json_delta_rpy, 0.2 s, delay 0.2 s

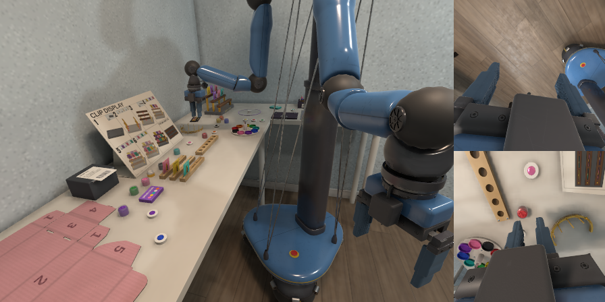R 397 -310 140, 3 -2 -100, 76 -65 4, 23. L 307 677 146, 0 0 -100, 0 -100 0, 94. Base. Camera 626 856 473, -28 -86 -43, -94 34 -7

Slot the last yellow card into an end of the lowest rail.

{"right": {"position": {"x": 22.3, "y": 41.8, "z": -4.8}, "rotation": {"roll": 0.3, "pitch": 0.0, "yaw": 0.5}, "grip": 0.28}}
